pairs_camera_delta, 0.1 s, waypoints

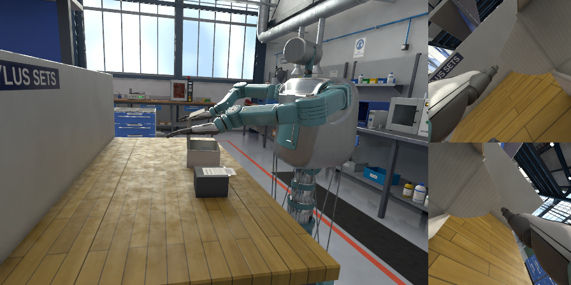R -116 -74 1478, -41 89 19, -91 -40 -9, 27, tips 56 104 74, 27 140 102, 4 153 102. L -90 30 998, -42 90 16, 90 39 19, 30, tips 56 -104 75, 27 -143 97, 4 -153 102. Base. Camera 365, 5 -98 -21

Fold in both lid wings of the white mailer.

R: position x=+2 y=+3 z=-12 rotation rx=+0.1 ry=-0.2 rz=+0.0 grip=-1 thumb thumb_x=+0 thumb_y=+0 thumb_z=+0 index index_x=+0 index_y=+2 index_z=-3 middle middle_x=+0 middle_y=+0 middle_z=+0 | L: position x=+1 y=-2 z=+12 thumb thumb_x=+0 thumb_y=+0 thumb_z=+0 index index_x=+0 index_y=+0 index_z=+0 middle middle_x=+0 middle_y=+0 middle_z=+1 | base forward=+0 left=+0 turn_left=+0.0
